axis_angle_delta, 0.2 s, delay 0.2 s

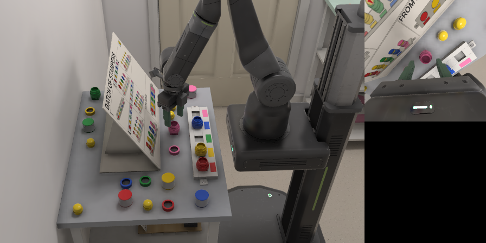R 360 -52 70, 0 0 -100, -64 -77 0, 58. Base. Camera 385 1047 1013, -4 -75 -66, -100 5 0

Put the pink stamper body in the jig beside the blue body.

position: 0.0 -0.1 -3.6
base: 0.0 0.0 0.0
